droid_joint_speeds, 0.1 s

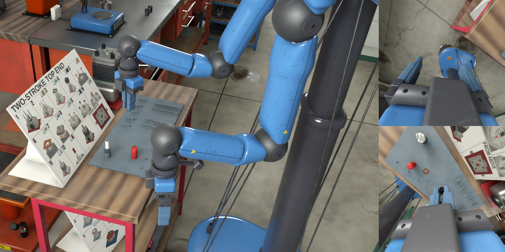R joints -15 15 95 0 -110 -35, 507 -104 949, 0 0 -100, 76 -65 0, 12. L joints 26 -7 120 0 -113 -16, 347 347 940, 0 0 -100, 17 -99 0, 94. Torso joints 775. Base. Camera 309 1145 1775, -1 -81 -58, -100 -4 8

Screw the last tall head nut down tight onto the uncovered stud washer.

[0.45, 0.06, 0.19, -0.04, -0.13, -1.58, 1.00, 0.01, 0.00, 0.00, 0.00, 0.00, -0.01, 0.00, 0.000, 0.000, 0.000, 0.00]
